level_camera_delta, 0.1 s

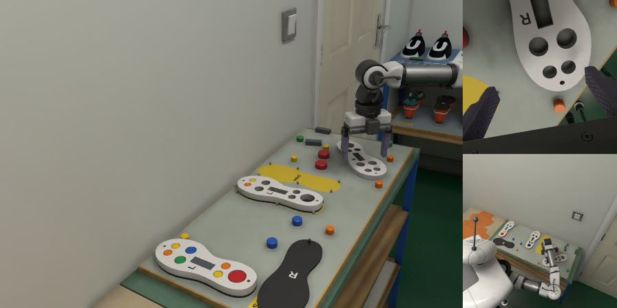R 336 539 1060, 0 100 -1, 99 0 11, 99. Base. Camera 623, -2 44 90, 100 5 0

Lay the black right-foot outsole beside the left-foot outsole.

R469500452500507500490 B500500500
